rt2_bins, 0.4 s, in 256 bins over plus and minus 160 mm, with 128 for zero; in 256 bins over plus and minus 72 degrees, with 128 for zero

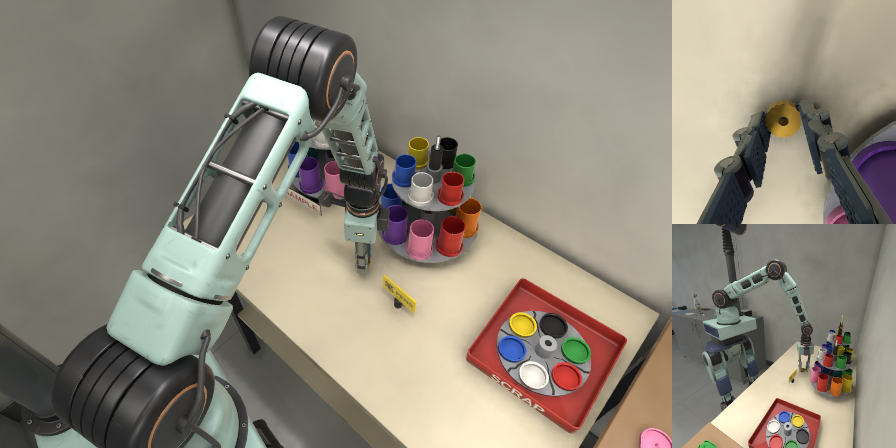R 471 231 30, 0 0 -100, 72 69 0, 31. Base. Camera 114 -249 905, 33 53 -78, 81 -58 -6

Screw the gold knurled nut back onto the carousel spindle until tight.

0 135 128 187 128 128 140 222 128 128 128
